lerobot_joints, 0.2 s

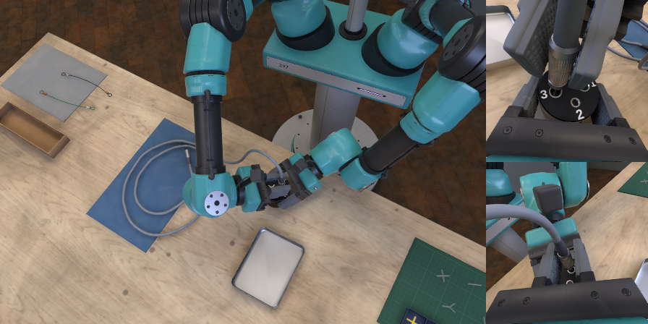R joints -11 59 70 43 92 55, 610 15 93, -60 74 -31, 78 63 -1, 21. L joints -2 50 120 147 47 -12, 603 0 24, 71 -59 -38, -64 -77 0, 69. Camera 983 164 979, -39 -26 -88, -42 91 -8
{"right_j1.pos": -10.5, "right_j2.pos": 59.3, "right_j3.pos": 70.0, "right_j4.pos": 43.4, "right_j5.pos": 91.6, "right_j6.pos": 55.0, "right_grip.pos": 22, "left_j1.pos": -1.6, "left_j2.pos": 49.7, "left_j3.pos": 120.1, "left_j4.pos": 146.5, "left_j5.pos": 47.3, "left_j6.pos": -11.8, "left_grip.pos": 74}

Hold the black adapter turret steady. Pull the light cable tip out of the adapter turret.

{"right_j1.pos": -10.5, "right_j2.pos": 59.3, "right_j3.pos": 70.0, "right_j4.pos": 43.4, "right_j5.pos": 91.6, "right_j6.pos": 55.0, "right_grip.pos": 7, "left_j1.pos": -1.6, "left_j2.pos": 49.7, "left_j3.pos": 120.1, "left_j4.pos": 146.6, "left_j5.pos": 47.3, "left_j6.pos": -12.0, "left_grip.pos": 60}
